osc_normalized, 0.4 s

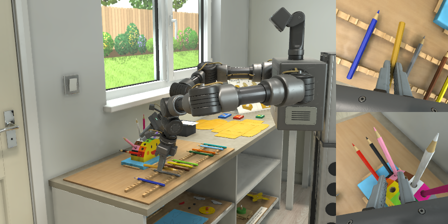R 726 28 145, 72 16 -67, 51 -78 36, 22. L 602 220 73, 27 -17 -95, -18 -98 12, 9. Base. Camera 284 1664 614, 19 -96 -20, -98 -19 -2

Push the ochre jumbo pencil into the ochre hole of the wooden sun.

[-0.298, -0.226, 0.049, 0.191, 0.366, -0.168, 0.61, -0.020, -0.294, 0.227, -0.259, 0.031, 0.382, 1.00, 0.000, 0.000, 0.000]
